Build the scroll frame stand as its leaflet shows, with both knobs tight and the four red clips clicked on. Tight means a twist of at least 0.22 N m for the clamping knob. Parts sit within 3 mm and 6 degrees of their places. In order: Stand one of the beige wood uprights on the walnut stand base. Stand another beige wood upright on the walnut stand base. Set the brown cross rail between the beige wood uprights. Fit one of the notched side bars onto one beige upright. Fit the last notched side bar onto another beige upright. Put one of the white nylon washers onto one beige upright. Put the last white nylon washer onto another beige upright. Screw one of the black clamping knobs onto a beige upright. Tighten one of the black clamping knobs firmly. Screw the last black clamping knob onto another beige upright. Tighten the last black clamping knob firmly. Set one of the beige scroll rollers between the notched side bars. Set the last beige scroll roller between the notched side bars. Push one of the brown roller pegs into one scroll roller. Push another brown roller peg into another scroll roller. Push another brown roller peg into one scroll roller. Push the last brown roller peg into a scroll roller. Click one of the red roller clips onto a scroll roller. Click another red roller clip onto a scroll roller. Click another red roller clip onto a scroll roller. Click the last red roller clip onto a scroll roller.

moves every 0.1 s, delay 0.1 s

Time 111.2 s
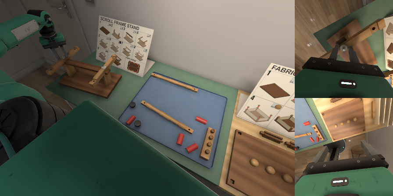C553 R625567262499600500580501440110e649533174 L373621418499600502590500543034e369557324 E537553

L506468498500491500500
L514467497500484500500
L530479496500479500500
L545493495500477500500
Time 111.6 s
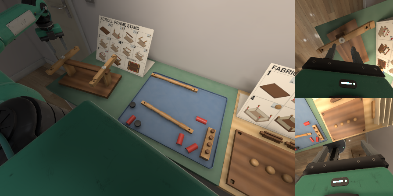C553 R625567262499600500580501440110e649533174 L378608418499600502582499557050e369557324 E537553

L552500494500477500500
L553501494500477500500
L553500494500477500500
L553500494500477499500
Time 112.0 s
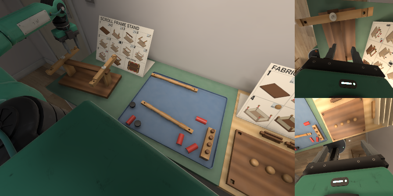C553 R625567262499600500580501440110e649533174 L400608416498600502557500582050e370556326 E537553

L553500494500477499500
L553500493500477499500
L553501490500476499500
L551503485500476500500
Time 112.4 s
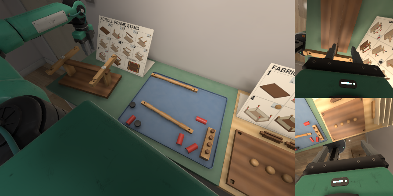C553 R625567262499600500580501440110e649533174 L423609413499600501526499597050e375553332 E537553

L549505481500476500500
Re500500500 L547506477500476499500e511493512
L544508472500476499500
L542508469501476499500
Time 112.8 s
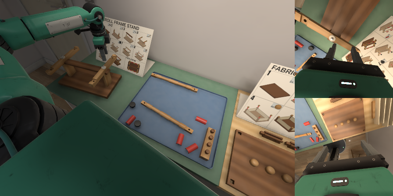C553 R625567262499600500580501440110e649533174 L444612405498600500490500599050e379552337 E537553

L540511466500476500500
L539511465500476499500
L536512463500476499500
L532512460500476500500
